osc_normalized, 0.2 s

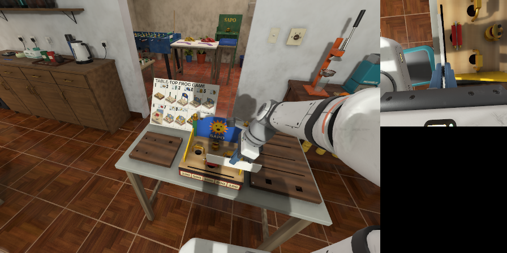R 378 62 159, 3 31 -95, 99 -12 0, 5. Base. Camera 8 164 603, 76 12 -63, 16 -99 0

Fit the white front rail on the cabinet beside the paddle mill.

[0.018, 0.240, -0.116, 0.000, 0.000, 0.000, 1.00, 0.000, 0.000, 0.000]
